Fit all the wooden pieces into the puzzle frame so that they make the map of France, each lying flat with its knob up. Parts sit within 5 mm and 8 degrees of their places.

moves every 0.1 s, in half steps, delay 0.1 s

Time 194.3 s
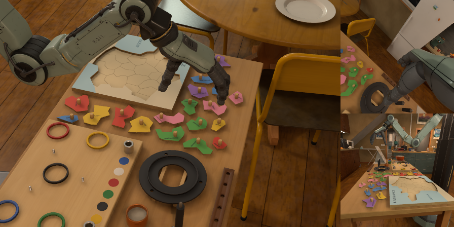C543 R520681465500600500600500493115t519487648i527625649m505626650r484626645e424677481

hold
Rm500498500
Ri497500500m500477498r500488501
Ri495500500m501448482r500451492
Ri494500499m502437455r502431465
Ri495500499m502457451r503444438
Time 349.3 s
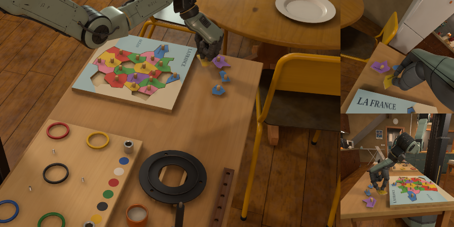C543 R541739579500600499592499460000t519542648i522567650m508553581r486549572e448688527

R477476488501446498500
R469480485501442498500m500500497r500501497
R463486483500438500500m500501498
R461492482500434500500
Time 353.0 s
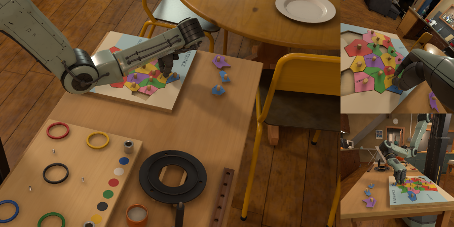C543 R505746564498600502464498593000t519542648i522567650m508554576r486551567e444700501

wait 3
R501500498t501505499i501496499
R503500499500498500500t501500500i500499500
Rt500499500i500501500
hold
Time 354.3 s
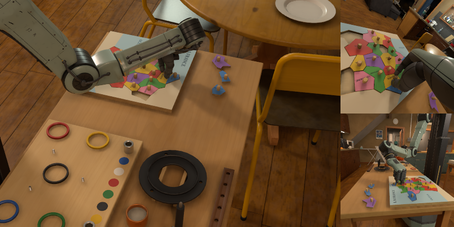C543 R505746564498600502463498593008t519536648i521573650m508554576r486551567e445700501

R500492500m500499509r500499506
R500478500i500501500m500500506r500499506
R506468502500510500500m500501505r500499506
R515464507500526500500m500500503r500499505
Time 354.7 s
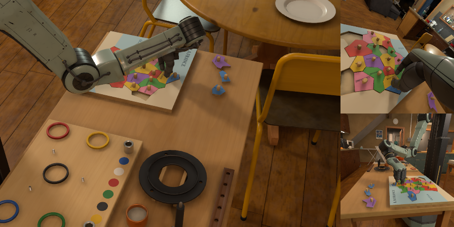C543 R505743564498600502464498593009t520536648i521576650m508553584r486549576e445700501

R531470518498546499500m500500503
R551478528498562499500m500500502
R565488535498570499500m500500502
R572496539498574499500
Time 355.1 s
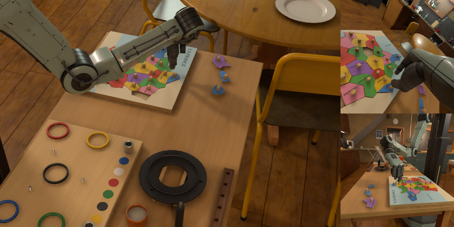C543 R514737569498600501502499600009t520536648i521576650m508553588r486549580e444700502

R574500540498574499500m500500502
R572500539499572497500
R566500538499568497500
R564500534499566497500
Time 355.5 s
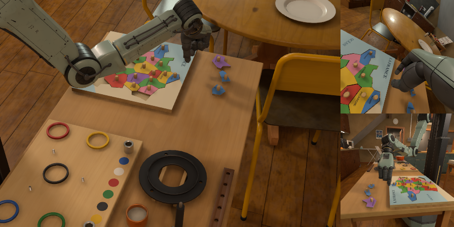C543 R528736576498600500549501587009t520537648i521576650m508553590r486549580e446698506

R562498533499564494500
R558500532499560494500
R553502532499556497500
R551504528499552497500
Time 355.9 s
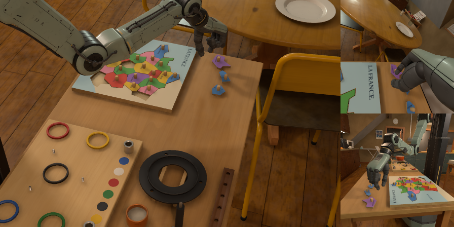C543 R544737584499600500587501550009t520537648i521576650m508553590r486549580e451691518

R543508523499544497500
R531512518499536497500
R520516510499526497500
R510516506498518499500
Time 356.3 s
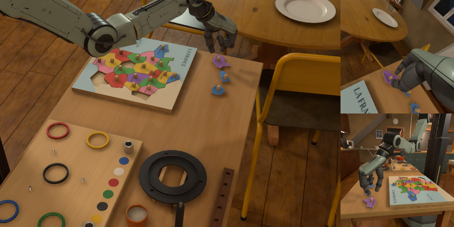C543 R552739589500600501598500520009t520537648i521576650m508553590r486549580e456683525

R502514504498512499500
R500514500
R500510500
hold
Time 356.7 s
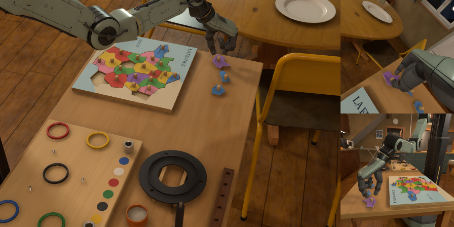C543 R553742589500600500599500513009t520537648i521576650m508553590r486549580e457682527

hold
hold
hold
R501510498
R501518498
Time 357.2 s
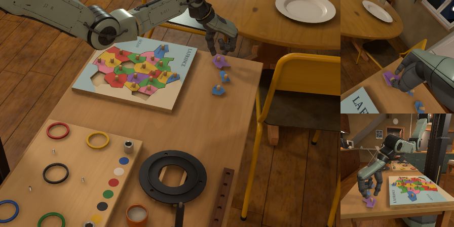C543 R553743590500600500599500513009t520537648i521576650m508553590r486549580e457682527

R500520500
R500518500t500501500i500498500
R498516499t500504500i501495500
R498510499
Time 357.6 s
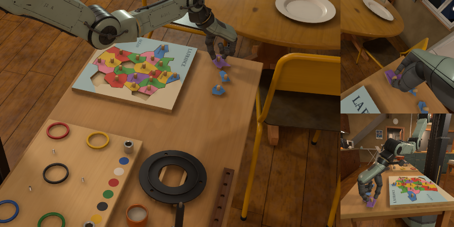C543 R553747589500600500599500513006t520538648i521574650m508553590r486549580e457681527

R500504500t500504500i501495500
Rt500503500i500495500
Rt500503500i500495500
Rt500501500i500498499
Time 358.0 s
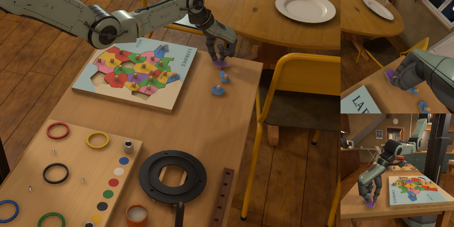C543 R553748590500600500599500513001t520541649i522569651m508553590r486549580e457681527

R500498500t500505498i501495497m500499498r500500498
R500486500t501509497i502491496m500499496r500500496
R498472499t501510497
R486460496m500500496r500500497
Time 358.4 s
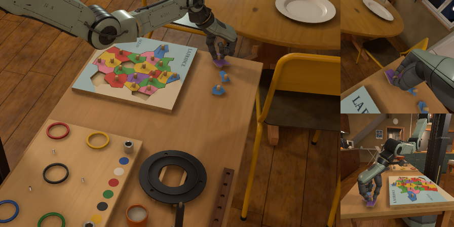C543 R553745589500600500599500513000t520542648i522568650m508552587r486549576e457682527

R472454492501500498500t501508498m500500496r500500497
R452464486499502497500m500500496r500500497
R433480478499502497500m500500496r500501497
R416492475m500500496r500501497
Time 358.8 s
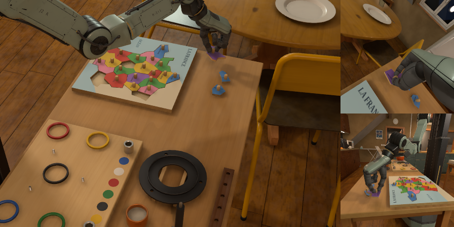C543 R543737586502600501599497512000t519542648i522568650m508552581r486549572e447691522

R402498471
R390500467m500500497r500501497
R382502465497502501500
R379502463m500501498r500501498
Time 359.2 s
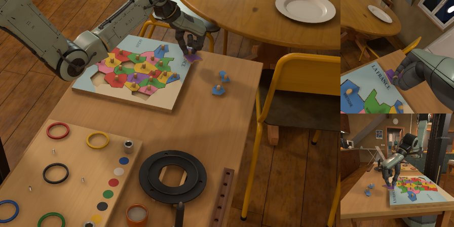C543 R520736579504600500599496512000t519542648i522568650m508552578r486551569e430703512

R379502463499502502500
R379502463
R377504462
R377504462498502503500
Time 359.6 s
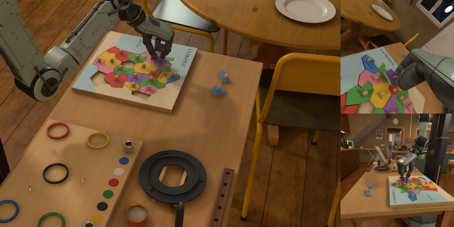C543 R493736571504600501599496511000t519542648i522568650m508553577r486551568e413710498

R378502464
R380502465499502502500
R385502464499502502500
R391502466
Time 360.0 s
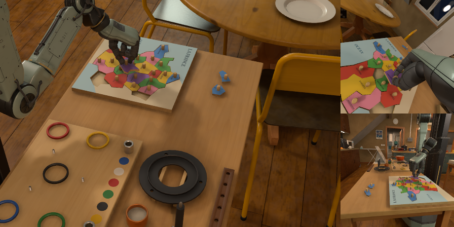C543 R466736563504600500600496509000t519542648i522568650m508553577r486551568e401713483

R409506472
R429512478498502503500
R452520486t502509498m500501499r500501499
R472526492
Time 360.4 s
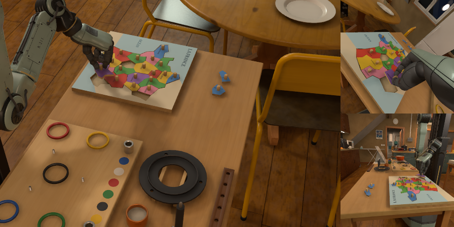C543 R450738558504600500600496508000t520542648i522568650m508554576r486551568e398712473

R488522497
R496514500
R500508500
hold
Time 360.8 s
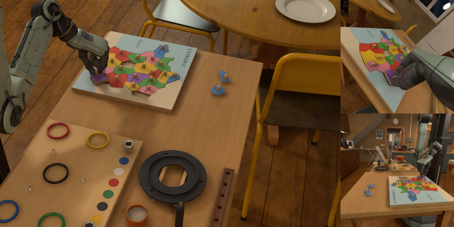C543 R449742557503600499600497508000t520542648i522568650m508554576r486552567e397712471

hold
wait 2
R500502500498504503500
R502506501496506507500
R502508501497504505500
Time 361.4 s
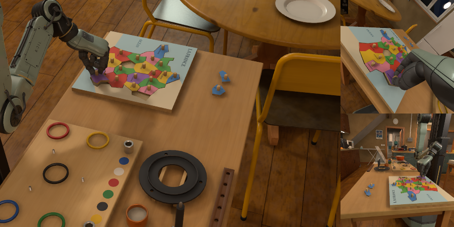C543 R449742557501600498600499506000t520542648i522568650m508554576r486552567e398712473

R500510500
R500510500
R500510500
R500508500
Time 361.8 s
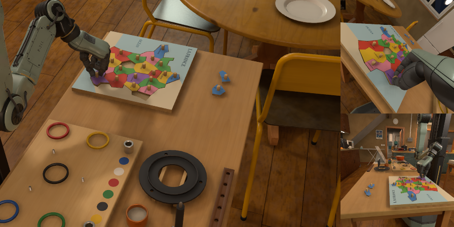C543 R449745557499600497600501505000t520542648i522568650m508554576r486552567e398712473

R500506500
R500504500
hold
hold
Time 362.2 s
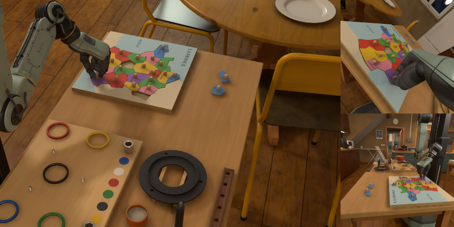C543 R449746557499600497600501505000t520542648i522568650m508554576r486552567e398712473

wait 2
Rt501504499i500496499
R500500500500498500500t500501500i500499500
Rt500499500i500501500
hold
Rt500499500i500501500
Rt500499500i500501500
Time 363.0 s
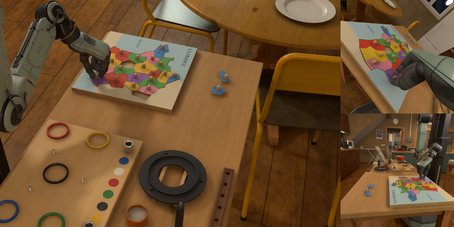C543 R449746557499600497600501506003t520540649i522570650m508554576r486552567e398712473

Rt500496500i499504500
hold
Rm500500502r500498504
Ri500502500m500498508r500498506
R500494500i500502500m500499505r500499506
